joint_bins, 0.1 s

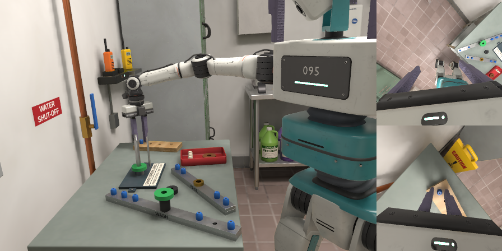R joints 96 80 -113 46 102 -79 -131, 350 -730 35, 0 0 -100, -100 -10 0, 34. L joints 155 31 -119 79 141 -111 60, 381 206 456, 0 -1 -100, 29 -96 1, 128. Torso joints 363. Base. Camera 787 524 459, -46 -85 -27, -87 49 -6

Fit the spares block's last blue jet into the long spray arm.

128 128 128 128 128 128 128 0 128 128 128 128 128 128 128 255 128 128 128 128
